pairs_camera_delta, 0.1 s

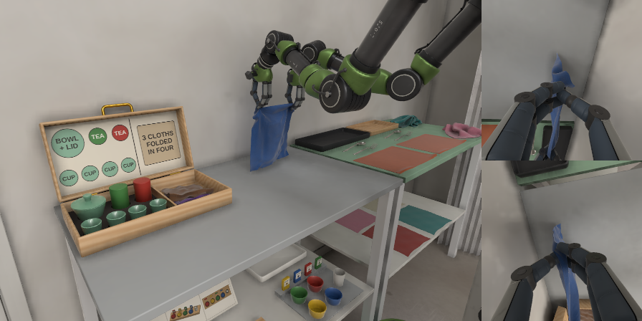R 222 -230 1287, -5 92 40, 58 35 -73, 0, tips 0 -5 145, 12 1 147, -12 4 147. L 71 -215 1165, -5 91 40, -66 -33 67, 0, tips 0 1 144, 12 -5 147, -12 -2 146. Base. Camera 1290, -1 -95 -32

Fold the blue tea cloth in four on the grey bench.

R: position x=+8 y=+26 z=-2 rotation rx=+0.2 ry=-0.1 rz=+0.1 thumb thumb_x=+0 thumb_y=+23 thumb_z=-14 index index_x=+0 index_y=-19 index_z=-10 middle middle_x=+0 middle_y=-20 middle_z=-11 | L: position x=+8 y=+23 z=-2 rotation rx=+0.1 ry=+0.0 rz=+0.0 grip=+1 thumb thumb_x=+0 thumb_y=-20 thumb_z=-13 index index_x=+0 index_y=+20 index_z=-10 middle middle_x=+0 middle_y=+15 middle_z=-8 | base forward=+0 left=+0 turn_left=+0.0
